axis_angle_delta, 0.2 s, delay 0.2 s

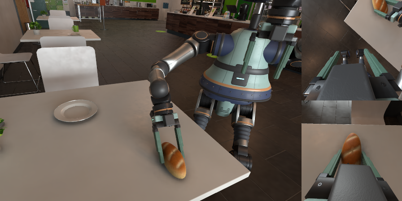R 658 -214 20, 50 41 -76, 63 -78 0, 61. L 474 -11 285, 0 0 -100, 0 -100 0, 80. Camera 1077 -166 449, -84 -26 -48, -33 94 6

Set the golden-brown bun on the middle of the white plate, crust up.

right position: 0.0 0.0 0.0; rotation: -0.29 0.85 -0.43 0.2; gripper: 5.7
left position: 0.0 0.0 0.0
